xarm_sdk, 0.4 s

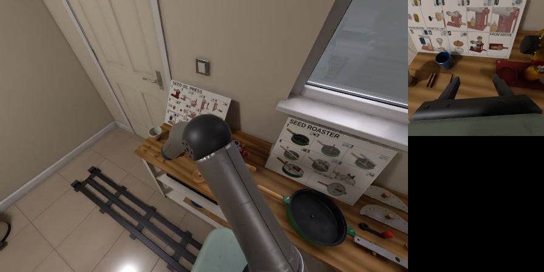R 411 520 917, 72 13 -69, 19 -98 1, 76. Base. Head 29 49. Camera 0 188 1590, 57 32 -75, 49 -87 0
arm.set_servo_cartesian([411.1, 520.2, 917.4, 179.1, -46.7, 11.4])
arm.set_gripper_position(587)
base.move(0.0, 0.0, 0.0)
head.move(29.4, 49.0)

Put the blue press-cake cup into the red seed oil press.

arm.set_servo_cartesian([452.0, 609.1, 913.4, 179.5, -43.2, 25.1])
base.move(0.0, 0.3, 0.0)
